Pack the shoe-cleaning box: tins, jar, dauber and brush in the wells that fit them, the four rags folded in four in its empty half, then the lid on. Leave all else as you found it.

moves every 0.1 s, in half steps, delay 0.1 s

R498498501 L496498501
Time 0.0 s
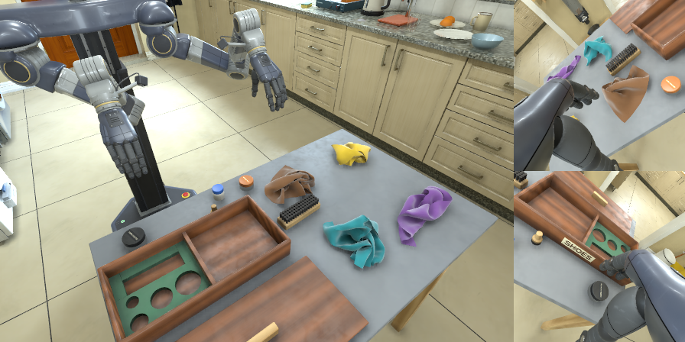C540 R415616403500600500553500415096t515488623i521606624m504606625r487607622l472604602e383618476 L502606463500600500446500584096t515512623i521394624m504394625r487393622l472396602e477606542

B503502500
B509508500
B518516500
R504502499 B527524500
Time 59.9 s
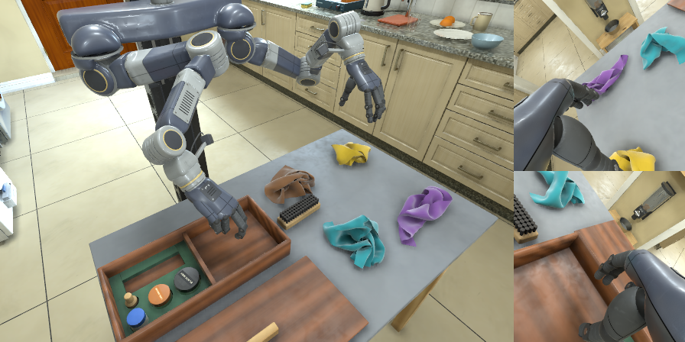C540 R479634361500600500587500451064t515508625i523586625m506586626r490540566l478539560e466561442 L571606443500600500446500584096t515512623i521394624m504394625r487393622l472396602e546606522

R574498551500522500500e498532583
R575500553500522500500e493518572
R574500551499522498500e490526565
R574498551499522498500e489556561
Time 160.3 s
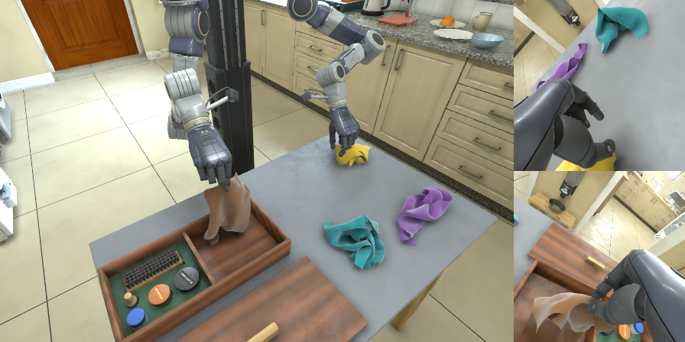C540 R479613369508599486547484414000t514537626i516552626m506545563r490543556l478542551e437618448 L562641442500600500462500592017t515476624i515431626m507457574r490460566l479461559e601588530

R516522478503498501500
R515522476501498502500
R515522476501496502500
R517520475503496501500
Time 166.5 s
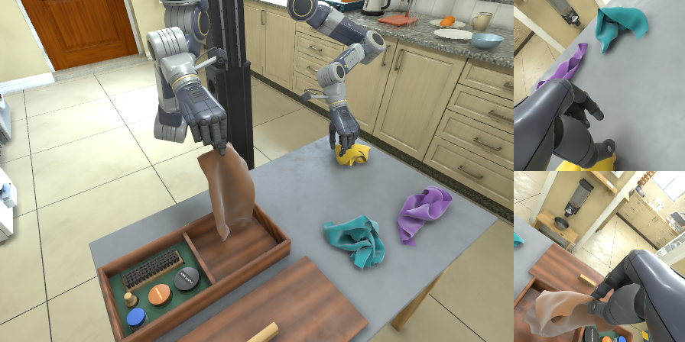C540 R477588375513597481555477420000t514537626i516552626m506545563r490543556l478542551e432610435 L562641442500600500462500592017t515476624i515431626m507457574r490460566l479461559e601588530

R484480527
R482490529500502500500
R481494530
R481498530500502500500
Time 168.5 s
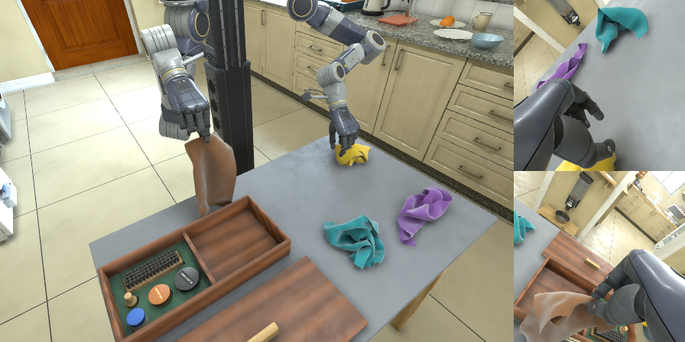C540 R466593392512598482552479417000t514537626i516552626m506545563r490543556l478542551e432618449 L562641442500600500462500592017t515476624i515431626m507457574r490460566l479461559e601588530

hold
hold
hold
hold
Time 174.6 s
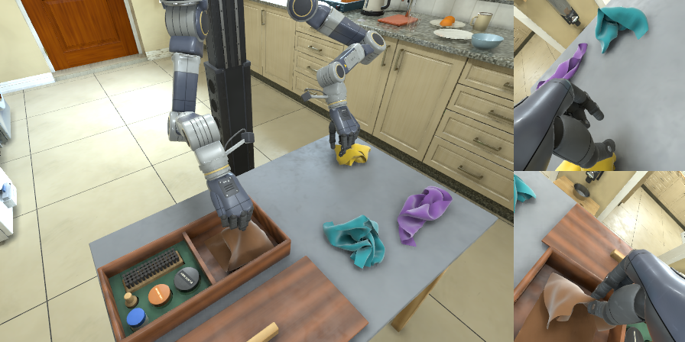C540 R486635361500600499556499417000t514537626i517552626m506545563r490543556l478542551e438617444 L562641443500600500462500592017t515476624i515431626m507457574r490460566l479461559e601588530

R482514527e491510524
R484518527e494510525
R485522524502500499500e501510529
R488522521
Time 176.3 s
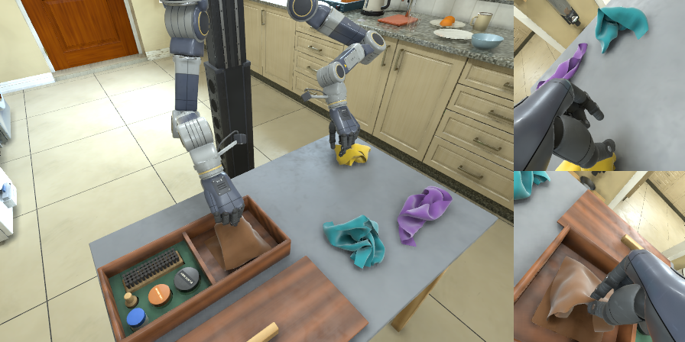C540 R480642369497600505557505418000t514537626i517552626m506545563r490543556l478542551e437619451 L562641443500600500462500592017t515476624i515431626m507457574r490460566l479461559e601588530

R489512510517494513500
R489512510516496511500
R490512508514498510500
R492510507511500509500
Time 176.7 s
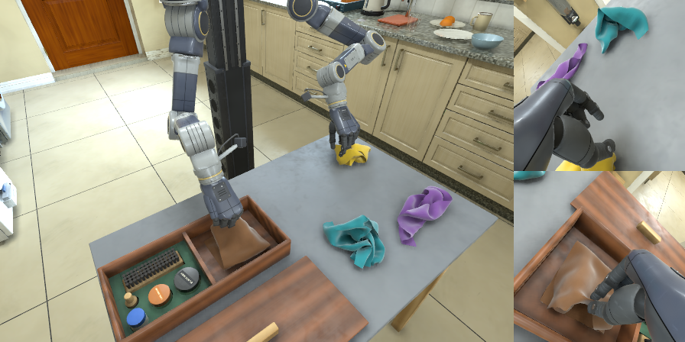C540 R477644371489598516558519421000t514537626i517552626m506545563r490543556l478542551e437618447 L562641442500600500462500592017t515476624i515431626m507457574r490460566l479461559e601588530

R494510506511500509500
R494510508511498509500
R494508506511498507500
R497506503506500504500
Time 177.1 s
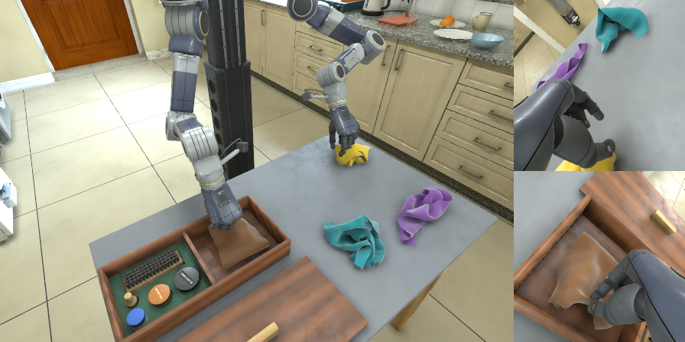C540 R476647373481595525557532425000t514537626i517552626m506545563r490543556l478542551e437616443 L562641443500600500462500592017t515476624i515431626m507457574r490460566l479461559e601588530

R499502503
R499498503500500500500
hold
hold
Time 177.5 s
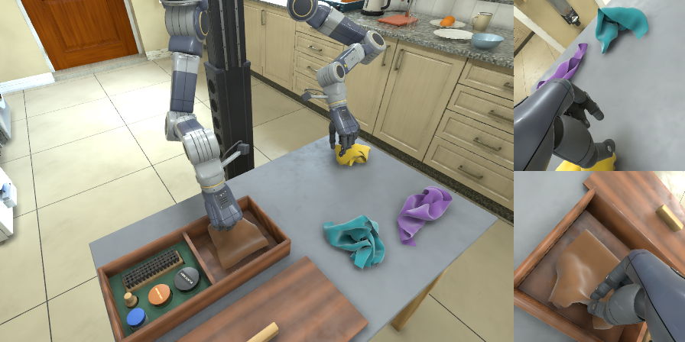C540 R475648373480594527557534425000t514537626i517552626m506545563r490543556l478542551e437616442 L562641443500600500462500592017t515476624i515431626m507457574r490460566l479461559e601588530

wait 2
R504492494
R508486487
R509482484
R510484486
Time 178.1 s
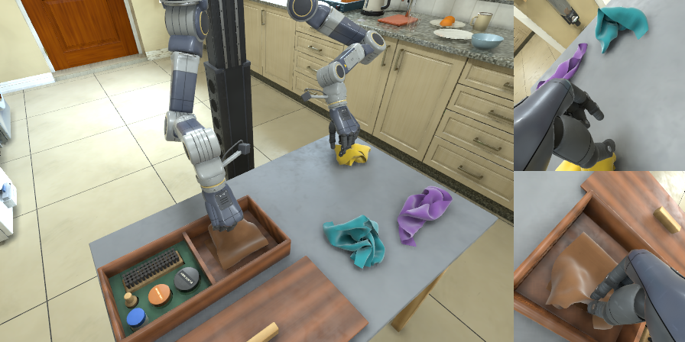C540 R477646371480594527557534425000t514537626i517552626m506545563r490543556l478542551e437614439 L562641443500600500462500592017t515476624i515431626m507457574r490460566l479461559e601588530

R510484486
R509486484
R509488482
R510490480
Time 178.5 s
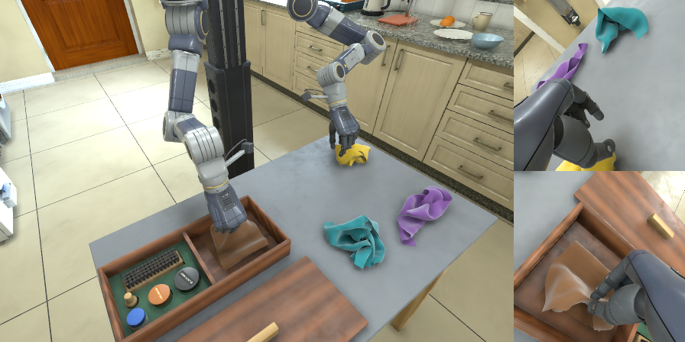C540 R479643367480594527557534425000t514537626i517552626m506545563r490543556l478542551e438612435 L562641443500600500462500592017t515476624i515431626m507457574r490460566l479461559e601588530

R509494482
R506498487
R501502496
R496504501
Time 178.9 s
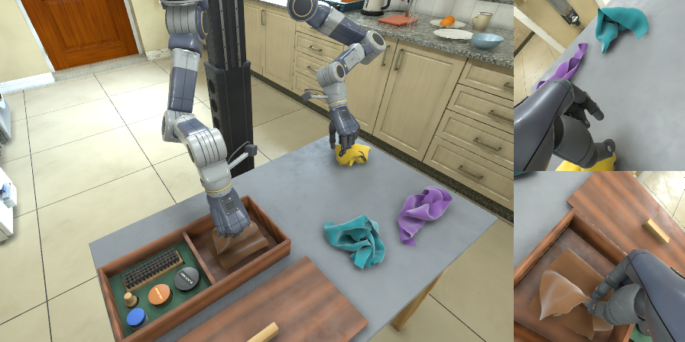C540 R481642363480594528557534425000t514537626i517552626m506545563r490543556l478542551e439609431 L562641442500600500462500592017t515476624i515431626m507457574r490460566l479461559e601588530

R492508507
R489510512
R490512514
R489512512
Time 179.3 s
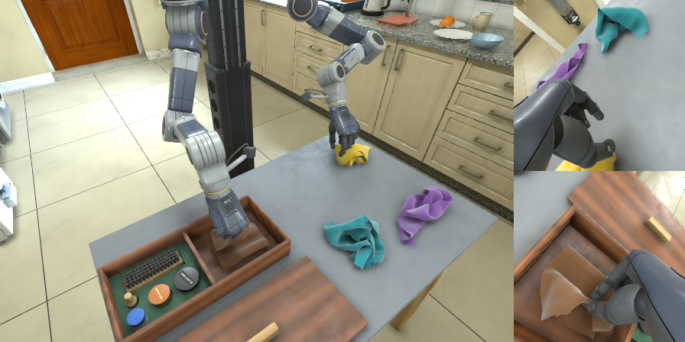C540 R479644364480594527557534425000t514537626i517552626m506545563r490543556l478542551e439610433 L562641443500600500462500592017t515476624i515431626m507457574r490460566l479461559e601588530

R489512512
R491514511
R492514509
R492514509
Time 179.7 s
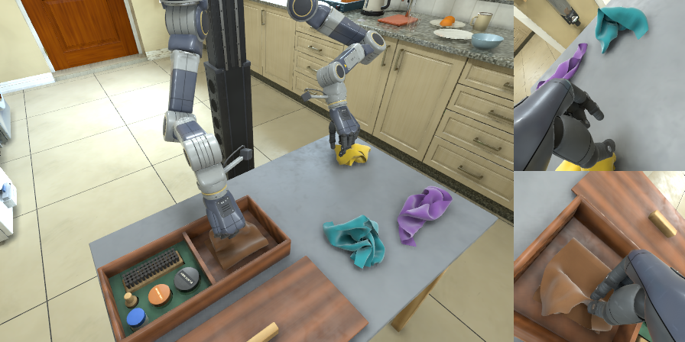C540 R477647366480594527557534425000t514537626i517552626m506545563r490543556l478542551e438612436 L562641443500600500462500592017t515476624i515431626m507457574r490460566l479461559e601588530

R491514510
R492514509
R496508508
hold
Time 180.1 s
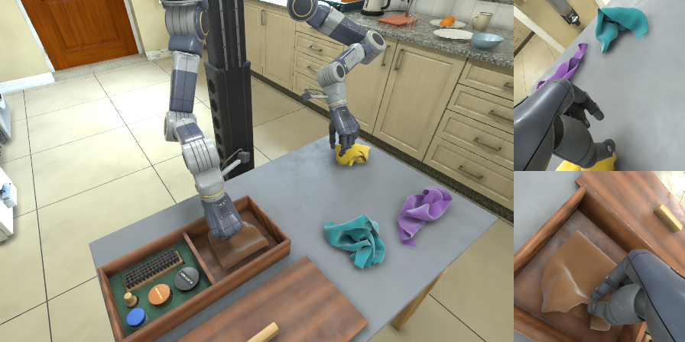C540 R476651368480594527557534425000t514537626i517552626m506545563r490543556l478542551e438614439 L562641443500600500462500592017t515476624i515431626m507457574r490460566l479461559e601588530

hold
hold
R506484492495500497500
R514470485492500494500
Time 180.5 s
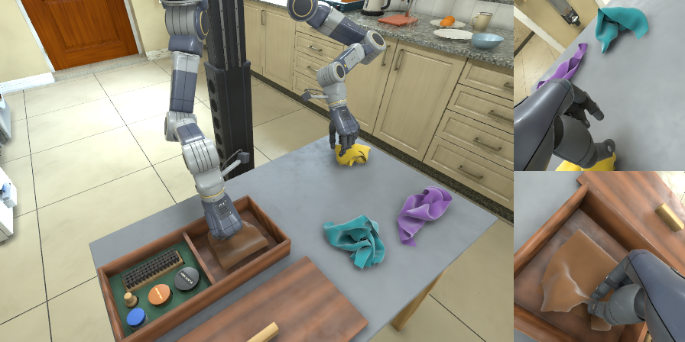C540 R476650367480595526557533425000t514537626i517552626m506545563r490543556l478542551e438614439 L562641443500600500462500592017t515476624i515431626m507457574r490460566l479461559e601588530

R517466482491500492500e497490484
R517468482491500492500
R517468482489500493500
R519470481489500493500
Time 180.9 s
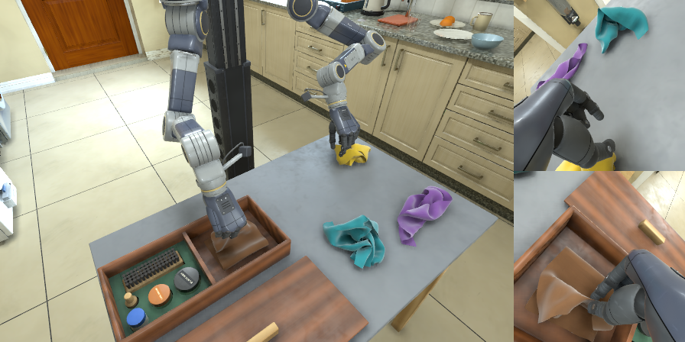C540 R480643363486597519559524423000t514537626i517552626m506545563r490543556l478542551e437612436 L562641442500600500462500592017t515476624i515431626m507457574r490460566l479461559e601588530

R518474479491500492500
R520476478491500492500
R521478476491500492500
R521482476492500494500
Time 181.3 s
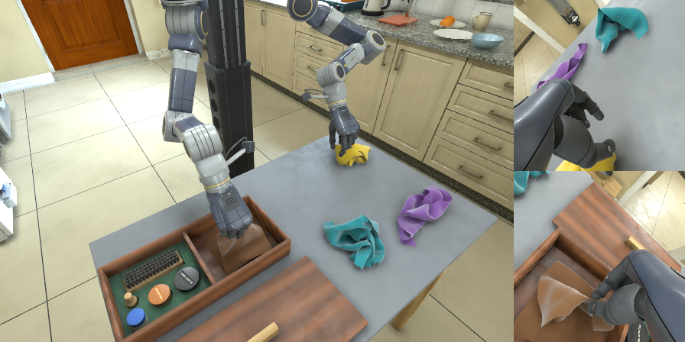C540 R485638358490599513560516421000t514537626i517552626m506545563r490543556l478542551e438611434 L562641443500600500462500592017t515476624i515431626m507457574r490460566l479461559e601588530

R521486476492500494500
R520490477491500492500
R518496479494500494500
R514500480495500497500
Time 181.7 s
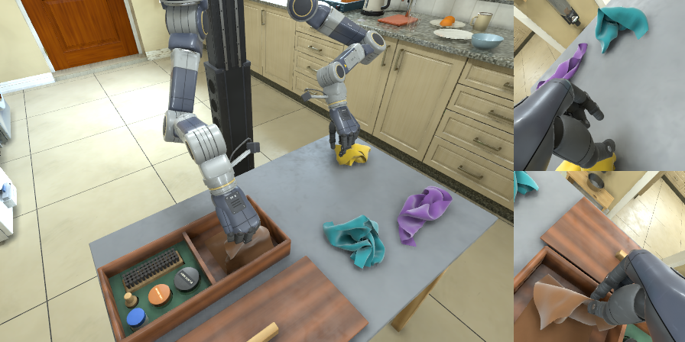C540 R489636352495600507560509421000t514537626i517552626m506545563r490543556l478542551e440609431 L562641442500600500462500592017t515476624i515431626m507457574r490460566l479461559e601588530

R513504481
R512508485497500499500
R511508488497500497500
R506504492
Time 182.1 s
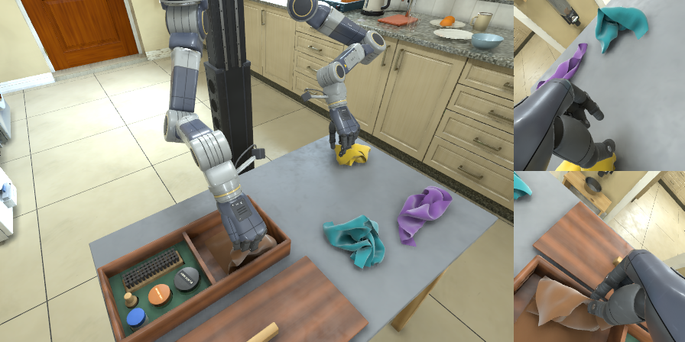C540 R493637348496600506561507421000t514537626i517552626m506545563r490543556l478542551e442608429 L562641442500600500462500592017t515476624i515431626m507457574r490460566l479461559e601588530

R500500500
R494496508501500502500
R489494516503500503500
R486492520503500503500
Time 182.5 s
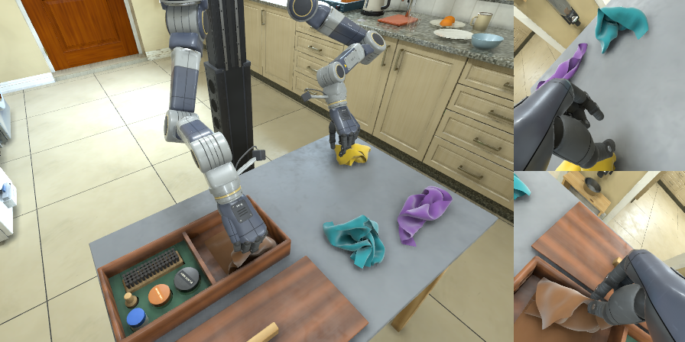C540 R492637348496600506560507421000t514537626i517552626m506545563r490543556l478542551e442608429 L562641443500600500462500592017t515476624i515431626m507457574r490460566l479461559e601588530

R484492520503500503500
R484494520505500503500
R484498522508500504500
R484500522508500506500
